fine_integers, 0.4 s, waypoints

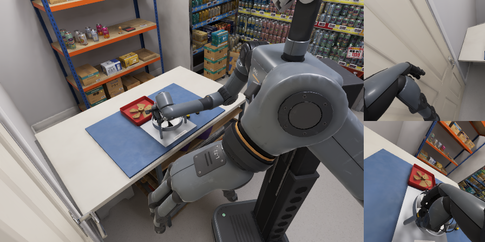R 513 -341 165, 1 1 -100, 28 -96 0, 30, tips 17 23 124, 26 70 125, 6 70 124, -13 40 67. L 430 417 615, 0 0 -100, -100 0 0, 96, tips 17 13 122, 29 -106 123, 6 -107 125, -18 -107 121. Base. Camera 459 601 946, -6 -76 -65, -99 12 -5
51328,-34126,16515,-31048,-4418,-96,3049,1706,2307,12381,2563,7007,12454,560,7004,12425,-1309,4015,6671,42984,41666,61507,22209,-22206,-1,9600,1688,1270,12194,2906,-10601,12348,560,-10693,12458,-1799,-10701,12100,0,0,0

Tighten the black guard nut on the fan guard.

51302,-34113,16463,-26928,-15950,-93,3054,1728,2343,12381,2606,7011,12454,560,7010,12431,-1319,4015,6622,42917,41613,61545,22216,-22213,-3,9600,1688,1270,12194,2906,-10601,12348,560,-10693,12458,-1799,-10700,12100,6,-1,0
